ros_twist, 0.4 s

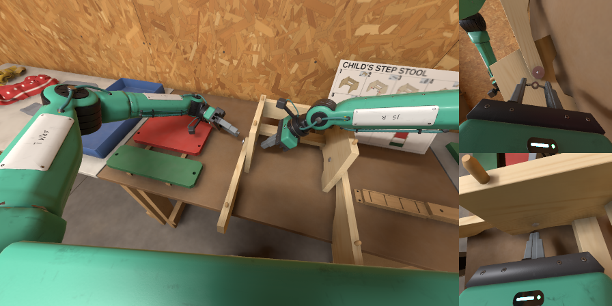R 547 -98 85, 14 60 -79, 97 -23 0, 0. L 600 13 92, -51 -84 -18, 51 -12 -85, 39. Base. Camera 132 4 537, 63 4 -77, 6 -100 0

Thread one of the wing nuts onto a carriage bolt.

right_twist: {linear: {x: 0.017, y: 0.031, z: -0.013}, angular: {x: 0.00, y: 0.00, z: 0.00}}
right_gripper: {position: 0.000}
left_twist: {linear: {x: 0.000, y: 0.000, z: 0.000}, angular: {x: 0.00, y: 0.00, z: 0.00}}
left_gripper: {position: 0.029}
cmd_vel: {linear: {x: 0.000, y: 0.000}, angular: {z: 0.000}}
